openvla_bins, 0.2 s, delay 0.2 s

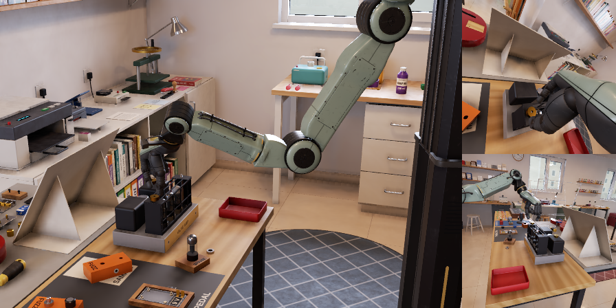R -220 92 1706, 0 95 33, -56 -27 79, 23, tips 19 27 149, 20 86 150, 8 52 89, -14 48 80. Base. Camera 839, 0 -95 -32

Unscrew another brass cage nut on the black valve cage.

128 136 131 128 128 128 52 128 128 128 128 128 128 128 128 128 128 128 128 128 128 128
